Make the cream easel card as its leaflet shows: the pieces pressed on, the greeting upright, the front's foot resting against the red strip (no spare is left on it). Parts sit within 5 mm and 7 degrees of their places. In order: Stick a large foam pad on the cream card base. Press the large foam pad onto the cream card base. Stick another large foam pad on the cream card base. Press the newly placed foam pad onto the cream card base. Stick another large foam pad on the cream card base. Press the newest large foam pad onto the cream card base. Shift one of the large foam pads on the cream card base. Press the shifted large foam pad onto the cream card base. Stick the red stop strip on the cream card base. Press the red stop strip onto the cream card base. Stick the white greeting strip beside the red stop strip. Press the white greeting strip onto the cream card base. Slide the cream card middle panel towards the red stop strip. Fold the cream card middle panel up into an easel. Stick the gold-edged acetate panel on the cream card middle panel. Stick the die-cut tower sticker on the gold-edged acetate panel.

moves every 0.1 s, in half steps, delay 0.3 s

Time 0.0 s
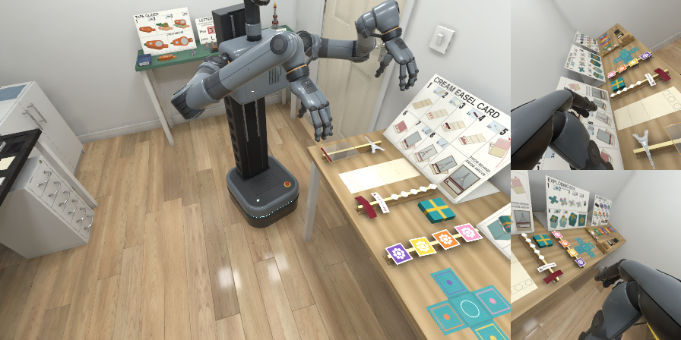C546 R539615403500600501552501415096t517487622i529606624m506607625r482607621e444602425 L621619467499600500447500585096t517513622i529394623m506393625r482393621e619628558

hold
R500496500 L500496500
R500486500e500486500 L500486500e500486500
R500474500e500472500 L500472500e499472502
R499460502e498460499 L499460502e499460502
R499452502e500454500 L497452501e500454500
R500442500e502448501 L499444502e501448496
R500446500e502452501 L500446500e501450496
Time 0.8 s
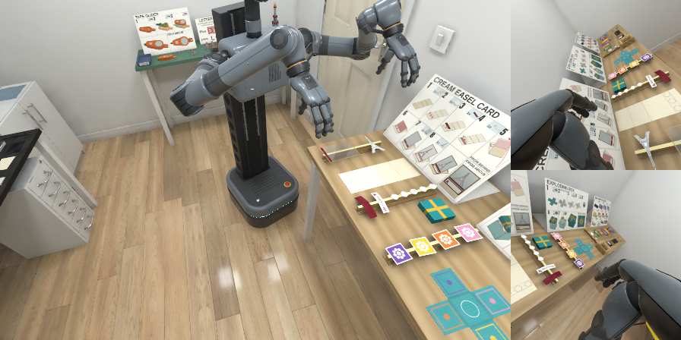C546 R539611403500600501552501415096t517487622i529606624m506607625r482607621e444599425 L621615467499600500447500585096t517513622i529394623m506393625r482393621e619625558

R500454500e500456500 L500452500e501456498
R500458500e500458500 L500458500e500458500
R500458500e500458500 L500458500e500458500
R500458500e500460500 L500460500e500458500
R500460500e500460500 L500460500e500460500
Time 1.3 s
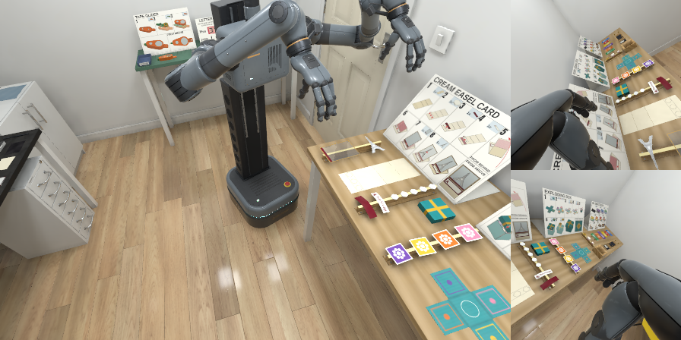C546 R539597403500600501552501415096t517487622i529606624m506607625r482607621e445587425 L620601467499600500447500585096t517513622i529394623m506393625r482393621e620612557

R500460500e500460500 L500460500e500460500
R500460500e498460499 L500460500e500460500
R499460502e498458499 L500458500e500460500
R499462502e498460499 L500460500e499460502
R498468499e496462501 L500468500e498462506
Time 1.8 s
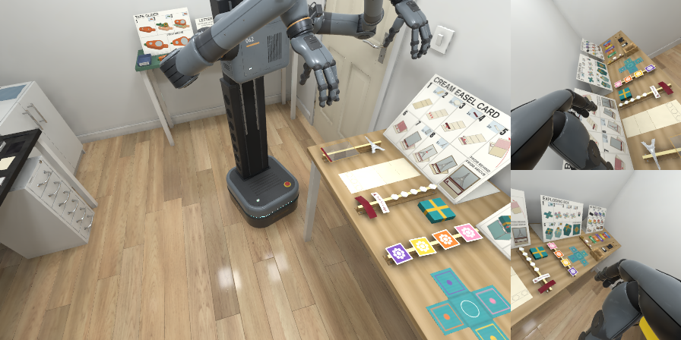C546 R539586403500600501552501415096t517487622i529606624m506607625r482607621e445575425 L621590467499600500447500585096t517513622i529394623m506393625r482393621e620601557

R500480500e496474501 L500482500e499474504
R500494500
hold
L500498500
hold
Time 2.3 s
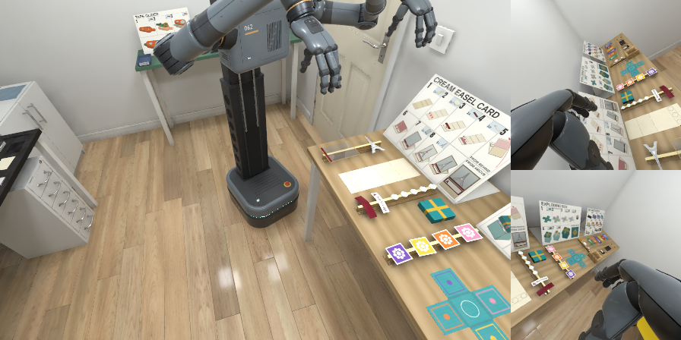C546 R539579403500600501552501415096t517487622i529606623m506607625r482607621e444565425 L621583467499600500447500585096t517513622i529394623m506393625r482393621e619591558

hold
B500500499
B499500493
B498500484
B497500474
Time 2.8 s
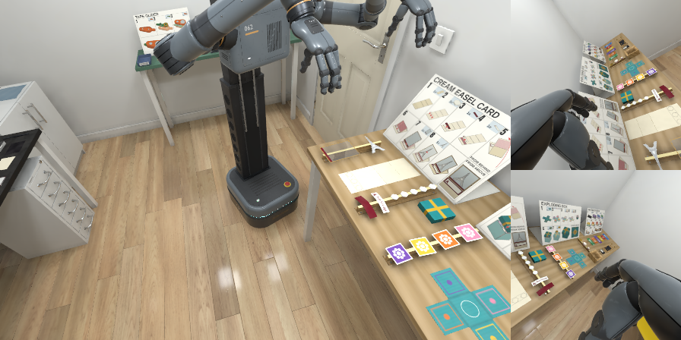C546 R539579403500600501552501415096t517487622i529606623m506607625r482607621e444566425 L621583467499600500447500585096t517513622i529394623m506393625r482393621e619591558

R494498498 L494498498 B496500465
B495500457
B494500449
R497500501 L498500499 B493500442
R497500501 B492500436
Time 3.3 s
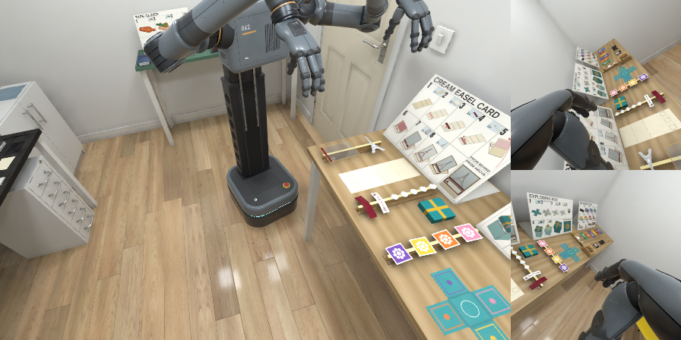C546 R529578401499600501546501411096t517487622i529606623m506607625r482607621e436565429 L615583459499600500453500588096t517513622i529394623m506393625r482393621e619591550

L498498499 B492501430
B492501425
B491501422
B490501419
B490501417
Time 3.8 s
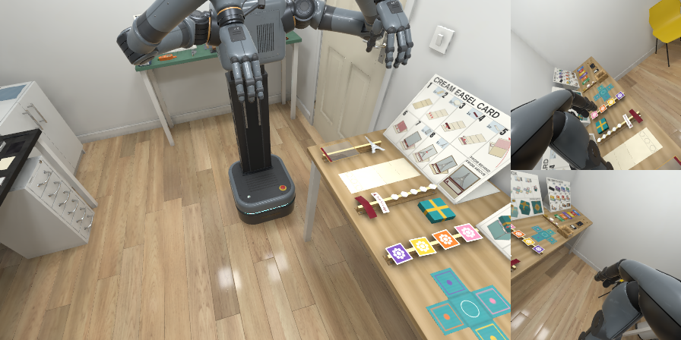C546 R495578399500600501526501403096t517487622i529606623m506607625r482607621e410566448 L591583437499600500474500596096t517513622i529394623m506393625r482393621e616591525

R499498504 B490501416
B490501417
B490501419
B491501421
B491501425
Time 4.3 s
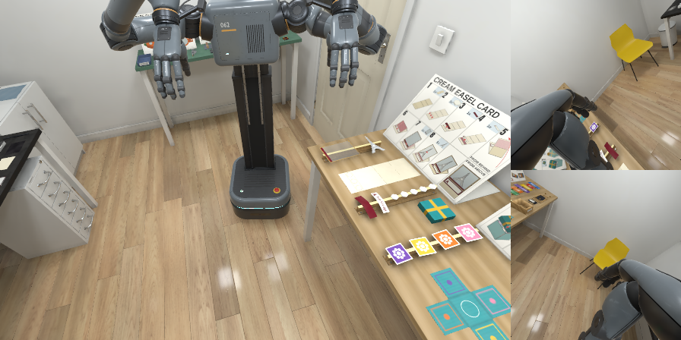C546 R444578411500600501493501400096t517487622i529606623m506607625r482607621e383566481 L548583415500600500507500600096t517513622i529394623m506393625r482393621e602591493

B492501429
B492501435
B493501441
R503498499 L502500501 B494501448
B495500456
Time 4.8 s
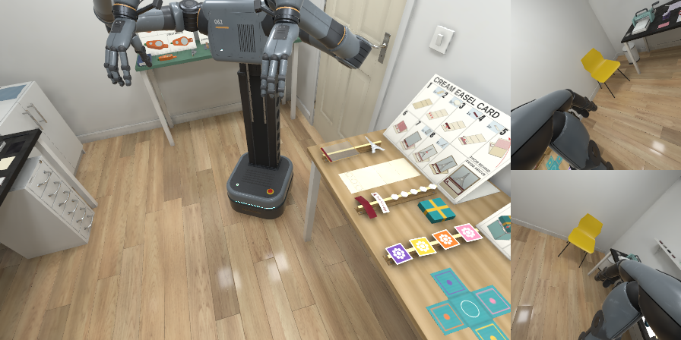C546 R407578434500600501465501406096t517487622i529606623m506607625r482607621e367566518 L508583408500600501535500594096t517513622i529394623m506393625r482393621e581591467

R503500497 B496500464
L504500499 B497500473
R503500499 B498500481
B499500491
R503500499 L503500499 B501500498
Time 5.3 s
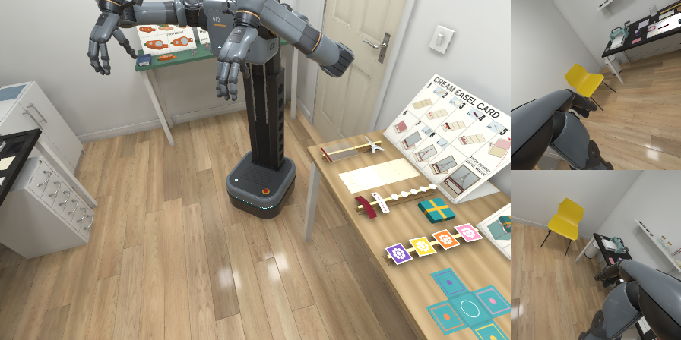C546 R388578452501600501450501414096t517487622i529606623m506607625r482607621e363565544 L483583410500600501550500587096t517513622i529394623m506393625r482393621e564591455

B506500503
B512500506
R499502496 B518500508
B524501510
B530501513
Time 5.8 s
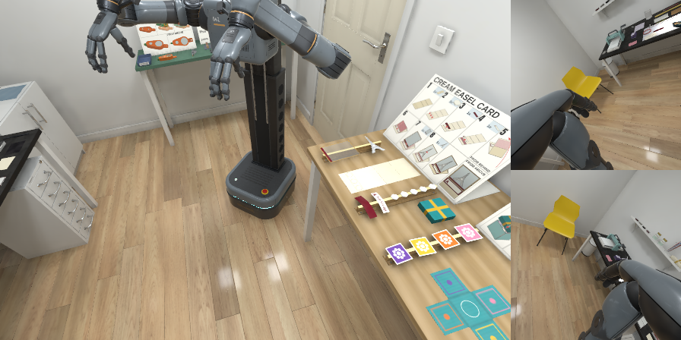C546 R386578453500600500448500415096t517487622i529606623m506607625r482607621e363565548 L480582410500600500552500586096t517513622i529394623m506393625r482393621e560591452

B535501514
B540501514
B545501518
B550501521
R499502496 B554501523
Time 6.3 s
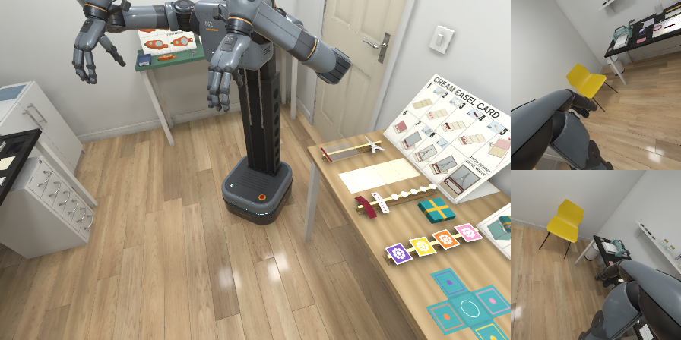C546 R384578435500600501452501412096t517487622i529606623m506607625r482607621e356565530 L480582396500600500547500588096t517513622i529394623m506393625r482393621e559591444

L501502496 B557501524
R501500496 B561502526
B564502528
B566502529
B568502528
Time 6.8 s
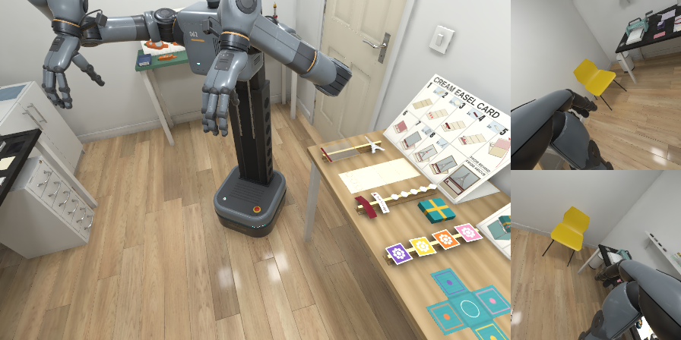C546 R381578401500600501460501409096t517487622i529606623m506607625r482607621e346565496 L480583371500600500540500592096t517513622i529394623m506393625r482393621e554591426

B569502529
B570502530
B571502530
B571502531
B569502530
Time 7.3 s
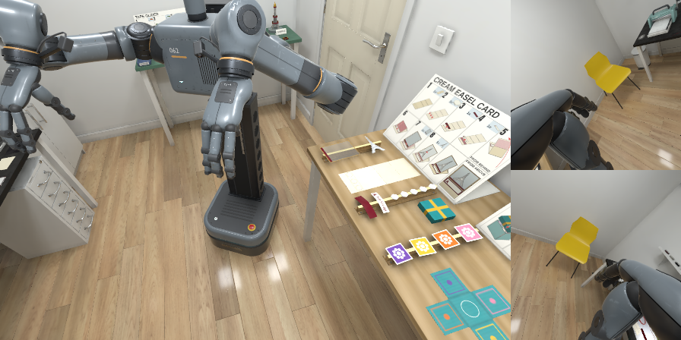C546 R382578358500600501470501405096t517487622i529606623m506607625r482607621e337565449 L484583339500600500530500596096t517513622i529394623m506393625r482393621e552591402

L502500501 B568502530
B567502528
B565502527
B561502526
B558502525
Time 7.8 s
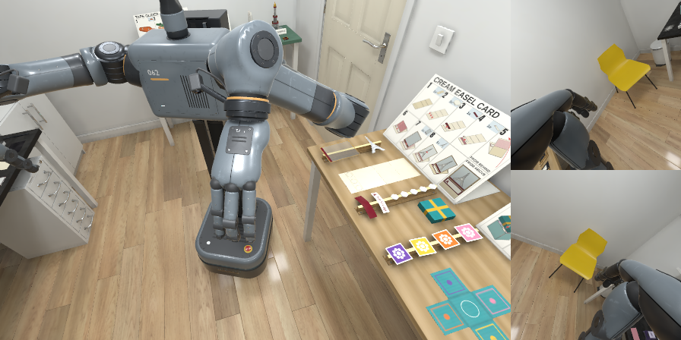C546 R388578314500600501481501402096t517487622i529606623m506607625r482607621e333565399 L492583306500600500518500598096t517513622i529394623m506393625r482393621e552591377

B555502523
B551501521
B546501518
R499498504 L497498501 B541501517
L497498503 B536501515
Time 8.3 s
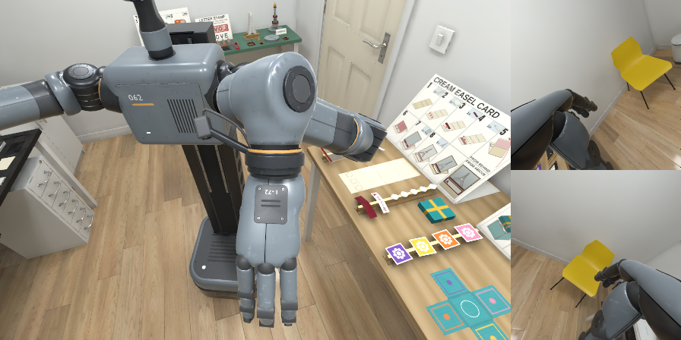C546 R398578277500600501491501400096t517487622i529606623m506607625r482607621e334565355 L501583280500600501509500600096t517513622i529394623m506393625r482393621e554591356

B531501512
B525501509
B519500507
B513500504
B507500503
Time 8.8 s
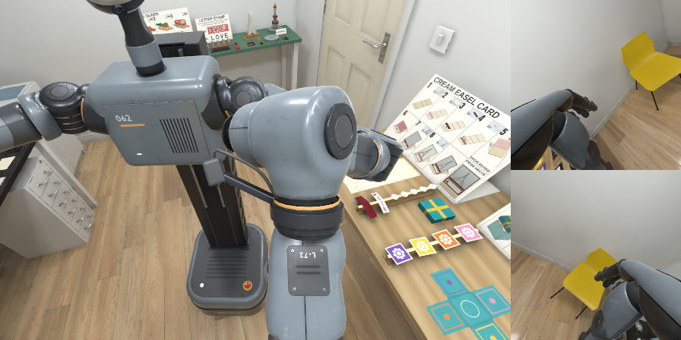C546 R405578254500600501497501400096t517487622i529606623m506607625r482607621e338565327 L508583263499600501502499600096t517513622i529394623m506393625r482393621e557591341

B502500503
B501500507
B501500513
B501500520
B502500525
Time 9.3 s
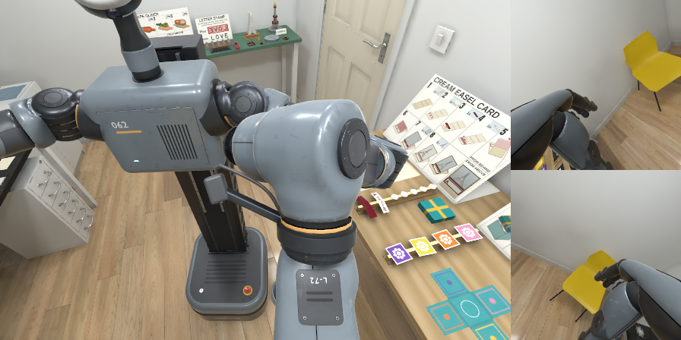C546 R406578249500600501498501400096t517487622i529606623m506607625r482607621e338565319 L509583259500600500502500600096t517513622i529394623m506393625r482393621e557591337

L504500501 B503500531
R502500501 B503500535
B503500540
B504501545
R502500501 L502500501 B505501551
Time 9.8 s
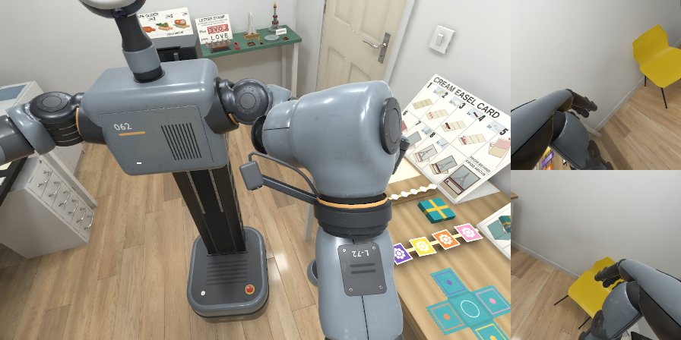C546 R419578246500600501507501400096t517487622i529606623m506607625r482607621e344565311 L521583265500600500493500600096t517513622i529394623m506393625r482393621e561591345

B506501555
B506501559
B506501563
R501498503 B506501567
R501498503 B506501571
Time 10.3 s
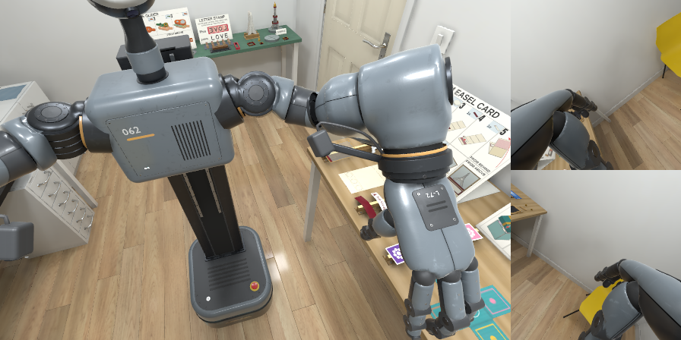C546 R447579242500600501525501403096t517487622i529606623m506607625r482607621e361565293 L544583279499600500475500597096t517513622i529394623m506393625r482393621e569591364

L501500503 B507501574
B507501577
B507501579
B507501582
B508501584
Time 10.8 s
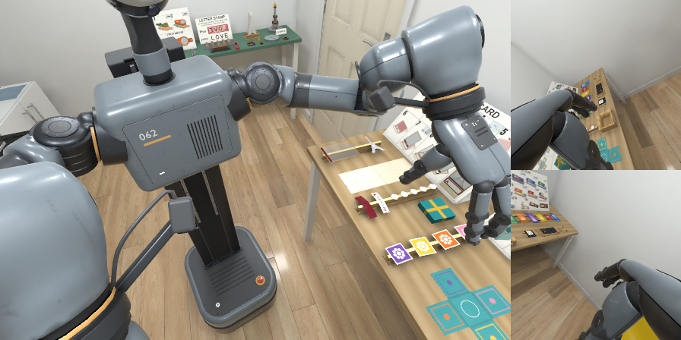C546 R488578245500600501549501413096t517487622i529606623m506607625r482607621e390565272 L571583307499600500450500587096t517513622i529394623m506393625r482393621e572591394

B508501585
B508501585
B507501586
B507501586
B508502586
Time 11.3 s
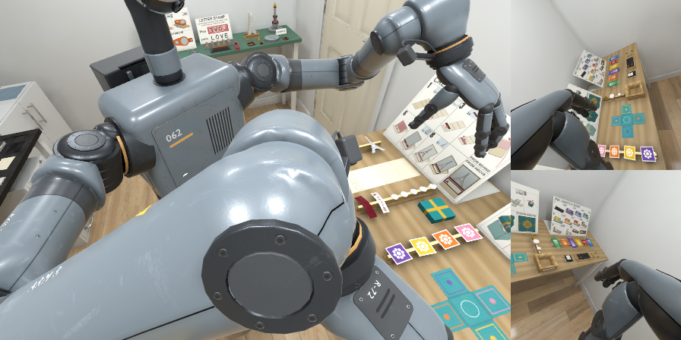C546 R528578260499600501572501430096t517487622i529606623m506607625r482607621e431565258 L591583343499600500428500569096t517513622i529394623m506393625r482393621e567591431

B508502585
B507502583
B507502580
B507502579
B507502577
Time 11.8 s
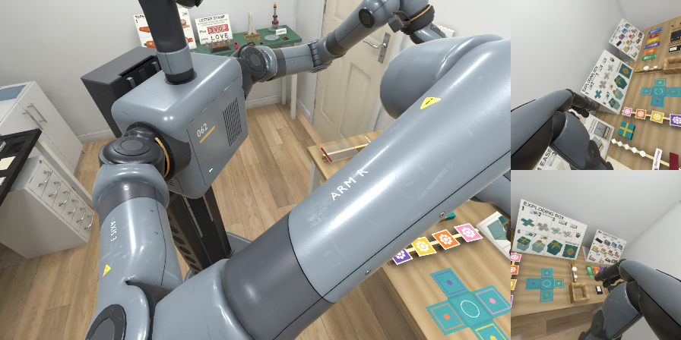C546 R570578294499600500592501460096t517487622i529606623m506607625r482607621e476565258 L601583394499600500408500540096t517513622i529394623m506393625r482393621e549591465

B506502574
B506502571
B506502567
B506502563
B505502558
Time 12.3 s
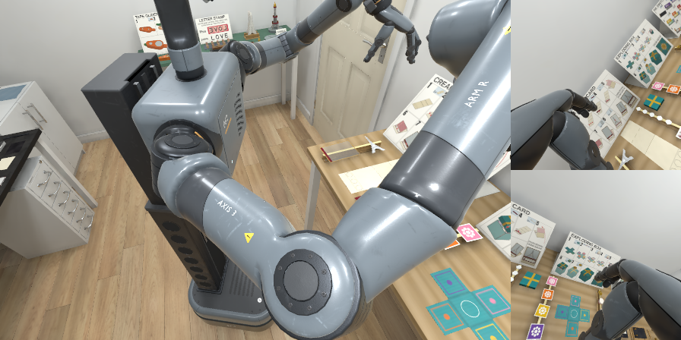C546 R594578332499600500599501488096t517487622i529606623m506607625r482607621e515565270 L595583436500600499401500512096t517513622i529394623m506393625r482393621e525591489

B504502554
L499498497 B503502550
B503502546
B503502541
R499500497 B503502536
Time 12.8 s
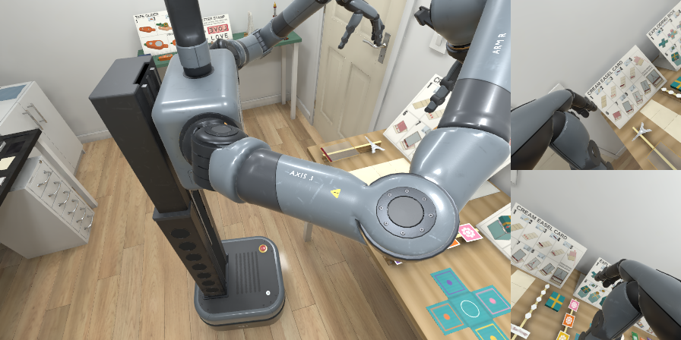C546 R605578364499600500599501510096t517487622i529606623m506607625r482607621e542565287 L582583466500600499401500489096t517513622i529394623m506393625r482393621e501591503

L501500498 B502502529
B501502523
B501502517
R499498496 L501498496 B500502513
hold
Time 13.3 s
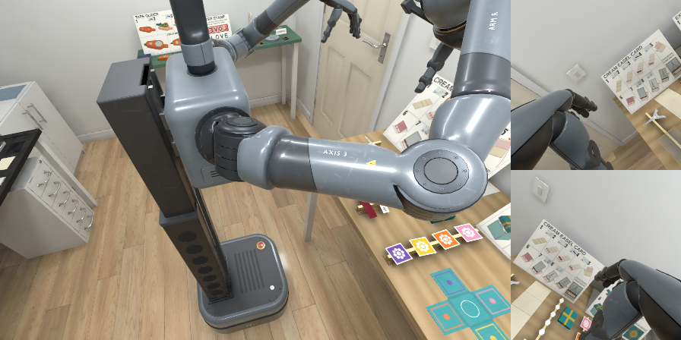C546 R607579385499600500597501523096t517487622i529606623m506607625r482607621e557565300 L572583482500600499403500476096t517513622i529394623m506393625r482393621e485591508

R501500498
hold
hold
B500500500
Rm500496500
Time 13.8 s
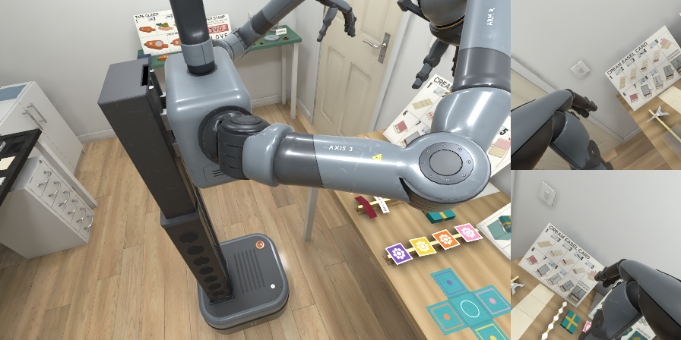C546 R607578388499600500597501526096t517487622i529606623m506607625r482607621e560565304 L569583485500600499404500474096t517513622i529394623m506393625r482393621e481591509

Rm500476498r501485501
Rm500449481r504457493
Ri500499500m500444457r505437466
Rm500463456r503449449
Rm500485472r501475456
Rm500497491
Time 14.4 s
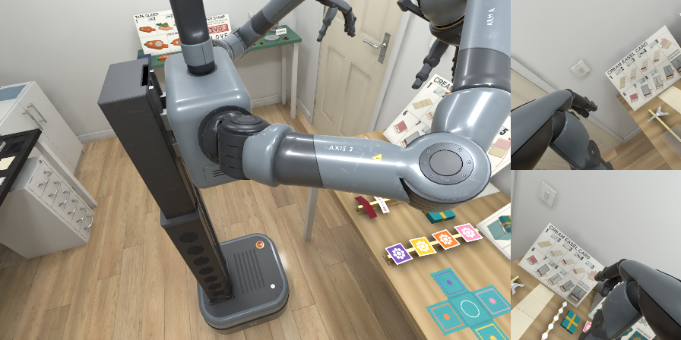C546 R607578388499600500597501526084t517487622i529606624m506570616r485578620e560565304 L569583485500600499404500473096t517513622i529394623m506393625r482393621e481591509

Rm500499495r500500492
R500502500t500501500i499496501r500501496
R501520498t500507502i499488502
R503540497t500512502i498484499
R504534495t500514501i499486496
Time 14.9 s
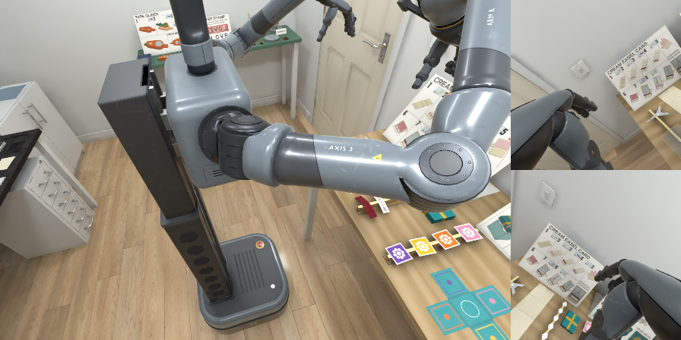C546 R607578388499600500597501526071t517487622i529605624m506544577r487540569e560565304 L569583485500600499404500473096t517513622i529394623m506393625r482393621e481591509

R501516498i499489490
Rt500506500i499489486
Ri499489489
R500498500t500501496i499490493
Rt500506492i499490498
